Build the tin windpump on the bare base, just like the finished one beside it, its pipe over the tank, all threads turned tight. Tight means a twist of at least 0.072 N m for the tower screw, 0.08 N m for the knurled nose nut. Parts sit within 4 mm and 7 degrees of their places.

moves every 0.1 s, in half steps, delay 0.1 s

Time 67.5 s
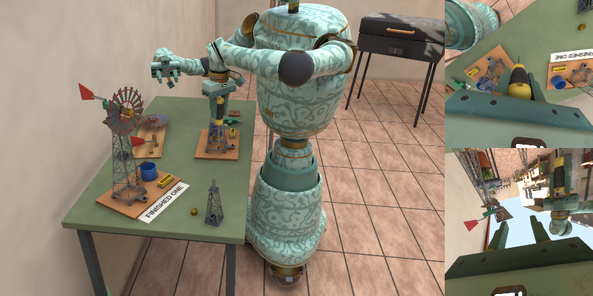C530 R453601549526505404597500526047e479625657 L502625523498600500434499425033e551564468

L567504536500420498500
L554504550500420498500
L538502563500422498500
L522500575500422498500
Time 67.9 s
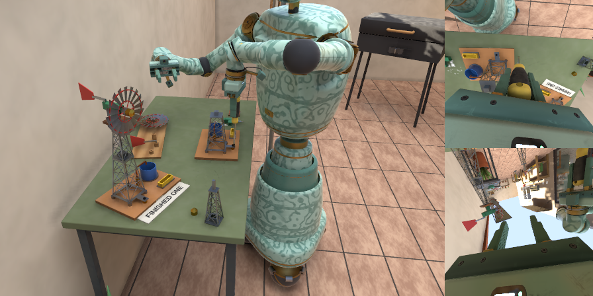C530 R453601549527505404596500527047e479624657 L514626532499600500486500401033e550556471

L504500580500426498500e447464558
L491504578500436500500e444478563
L485512562500452500500e451490559
L487524542500468500500e465502539
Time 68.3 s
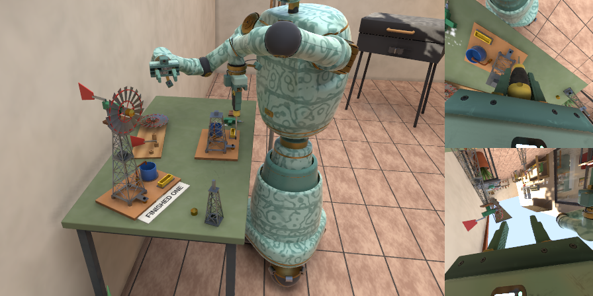C530 R453601549527505404596500527047e479624657 L513628548500600499532499405033e539550484

L492526525502482500500e478510521
L496522510
L500514502
hold
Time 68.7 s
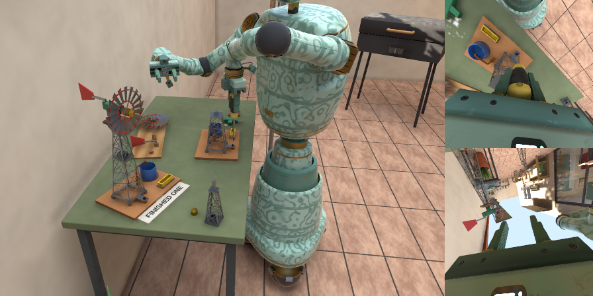C530 R453601549526505404596500527047e479625657 L512633551501600500539500408033e536552487

hold
L500500500
L500500500
hold
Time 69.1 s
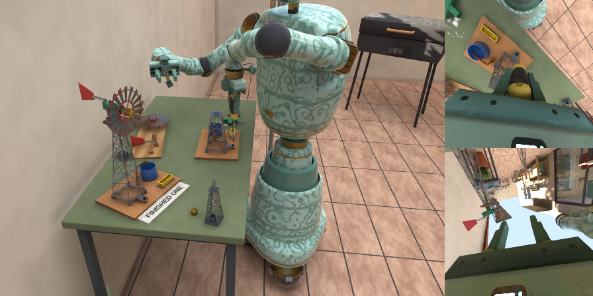C530 R453601549526505404596500527047e479625657 L512633551500600500539500408033e536552487

hold
L501500504
L501502506
L503504509500500502500
L502506511
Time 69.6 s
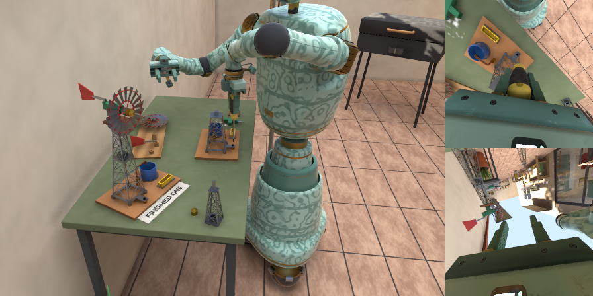C530 R453601549526505404596500527047e479625657 L512634552500600500539500408033e535553487

L502506511
L501504508
hold
hold
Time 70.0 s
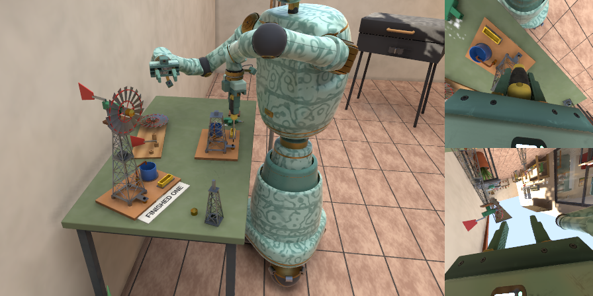C530 R453601549527505404596500527047e479625657 L512635553500600500539500408033e534553489

hold
L500502500
L500504500
L500508498
L498510498
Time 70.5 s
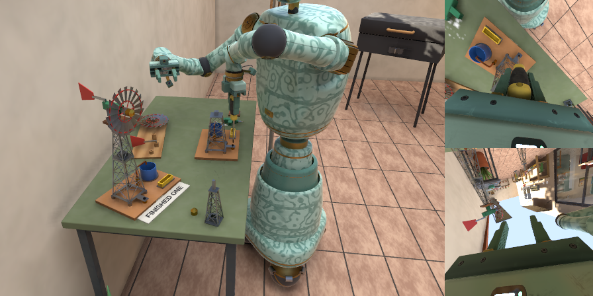C530 R453601549526505404596500527047e479625657 L512636553500600500539500408033e534554489

L498512498
L498512498
L500510498
L500508498
